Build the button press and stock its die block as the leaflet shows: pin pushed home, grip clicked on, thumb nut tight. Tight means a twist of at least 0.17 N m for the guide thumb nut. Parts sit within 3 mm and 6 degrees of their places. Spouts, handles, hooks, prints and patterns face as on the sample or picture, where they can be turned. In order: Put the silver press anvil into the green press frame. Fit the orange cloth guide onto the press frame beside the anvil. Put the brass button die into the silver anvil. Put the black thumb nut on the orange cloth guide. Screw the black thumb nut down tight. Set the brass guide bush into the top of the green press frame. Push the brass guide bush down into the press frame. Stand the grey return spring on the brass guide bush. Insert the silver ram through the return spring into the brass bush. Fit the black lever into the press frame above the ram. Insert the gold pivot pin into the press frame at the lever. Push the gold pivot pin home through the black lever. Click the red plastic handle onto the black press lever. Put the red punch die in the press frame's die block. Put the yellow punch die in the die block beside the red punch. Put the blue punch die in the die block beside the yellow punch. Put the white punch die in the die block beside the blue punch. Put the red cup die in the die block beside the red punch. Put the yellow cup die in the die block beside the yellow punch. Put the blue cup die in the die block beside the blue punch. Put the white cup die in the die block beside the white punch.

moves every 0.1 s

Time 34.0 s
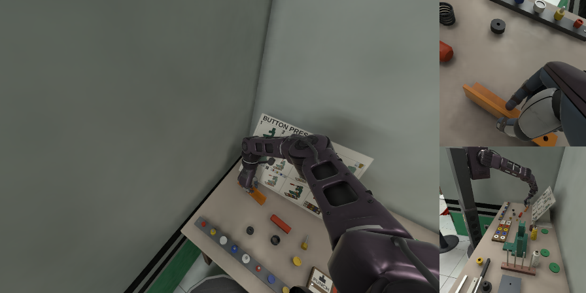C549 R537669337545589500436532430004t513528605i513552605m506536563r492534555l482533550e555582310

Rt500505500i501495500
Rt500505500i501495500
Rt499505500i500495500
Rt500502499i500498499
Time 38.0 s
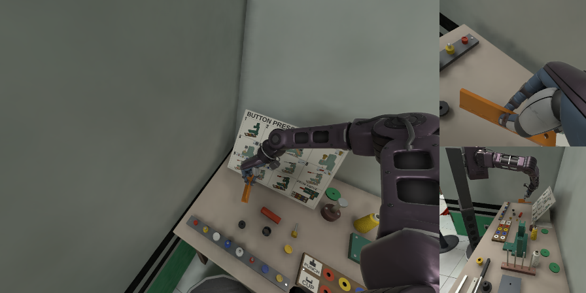C549 R529644330508592462409522534000t513532604i514546605m506537556r492535550l482534545e583561304

B486507437
B484508431
B484508426
B483509422
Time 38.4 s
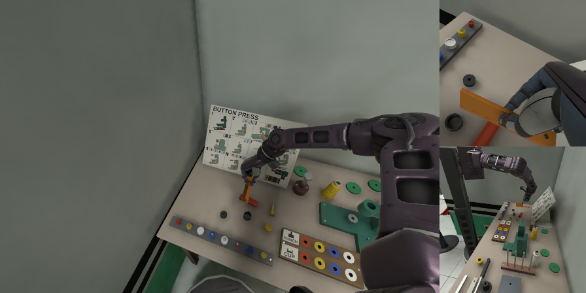C549 R529644330508592462409522534000t513532604i514546605m506537556r492535550l482534545e582561305

B483509421
B483509422
B483509424
B484509428
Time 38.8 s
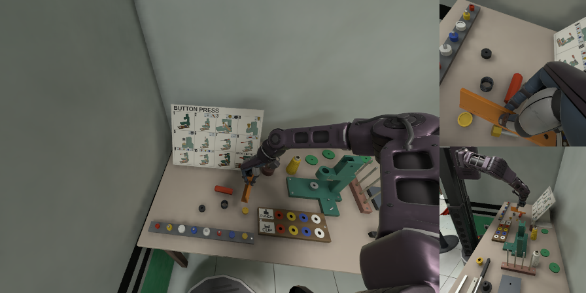C549 R529644330508592462409522534000t513532604i514546605m506537556r492535550l482534545e582561305

B485508433
R499499499500500499500 B487506440
B489505449
R499500500 B491505460
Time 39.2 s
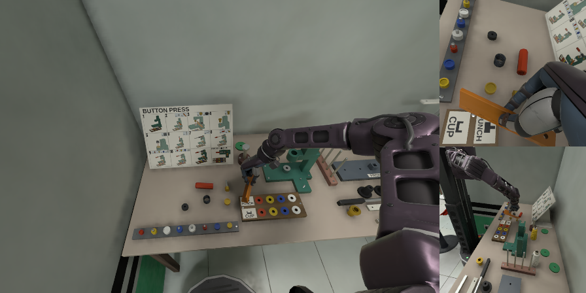C548 R529644330509592462409523534000t513532604i514546605m506537556r492535550l482534545e583561304

B493504470
B496502481
hold
hold
